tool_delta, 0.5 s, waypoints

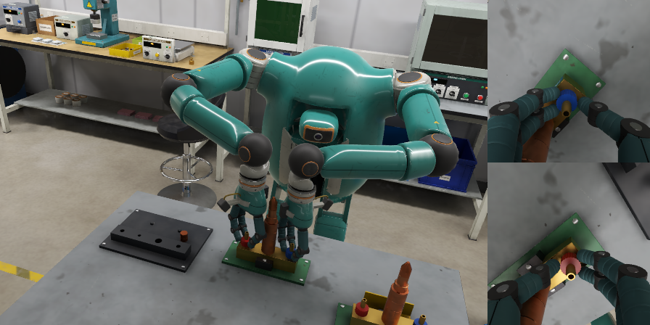R 47 620 784, -1 100 0, -59 -1 81, 20, tips 0 -19 145, 12 18 147, -12 19 147. L 151 620 749, 0 100 1, 31 1 -95, 20, tips 0 19 145, 12 -18 147, -12 -18 147. Base. Camera 681, 3 47 88, 100 -6 0

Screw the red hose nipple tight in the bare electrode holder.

R502500500500499597481t500520491i500483494m500484494 L499500500500500597480t500472485i500524488m500523489 B500500500
